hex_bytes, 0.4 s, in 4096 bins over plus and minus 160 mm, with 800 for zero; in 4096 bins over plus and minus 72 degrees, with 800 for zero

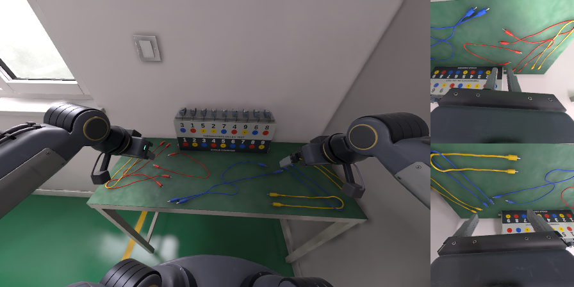R 271 340 298, -3 87 49, -100 0 -6, 110. L -223 340 327, 10 87 48, -98 0 20, 22. Base. Camera 1335, 0 66 75, 100 0 0

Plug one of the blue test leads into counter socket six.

77185BAB08BA9089B1000635727A7280E8F9839CD2800800800
